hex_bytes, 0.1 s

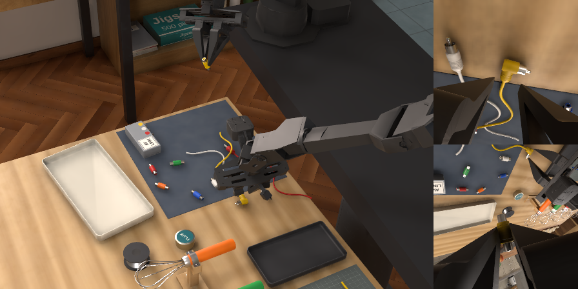R 5 883 1231, -15 70 -69, 86 -25 -44, 10. L 90 1091 1052, -12 93 35, -94 1 -34, 24. Camera 1876, 2 67 74, 100 -3 0

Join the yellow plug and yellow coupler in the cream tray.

800800800800800800FF77F67FD8168047F87FBA2D
